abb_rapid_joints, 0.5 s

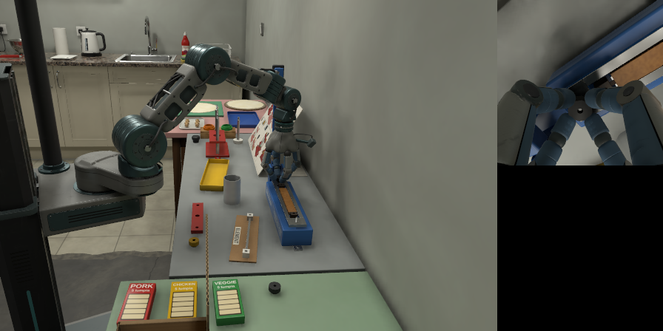R joints 59 -65 39 81 0 60 -164, 602 -100 84, 0 0 -100, -98 19 0, 23, tips 0 -21 157, 21 0 157, 0 21 157, -21 0 157. Torso joints 568. Base. Camera -41 -1092 608, 43 82 -39, 89 -45 3
MoveAbsJ [59.2,-64.6,39.3,81.0,0.0,59.9,-164.0], vmax, fine, tool0;
g_MoveTo 22.6;
Set_thumb [0.0,-20.8,156.7];
Set_index [20.8,0.0,157.1];
Set_middle [0.0,20.7,156.7];
Set_ring [-20.7,0.0,156.7];
Set_torso [567.7];
Set_base [0.0,0.0,0.0];

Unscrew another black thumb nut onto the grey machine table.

MoveAbsJ [57.6,-62.6,38.1,81.9,-0.1,60.2,-143.8], vmax, fine, tool0;
g_MoveTo 28.9;
Set_thumb [0.0,-23.5,156.7];
Set_index [24.3,0.0,157.5];
Set_middle [0.0,24.2,156.9];
Set_ring [-23.4,0.0,156.8];
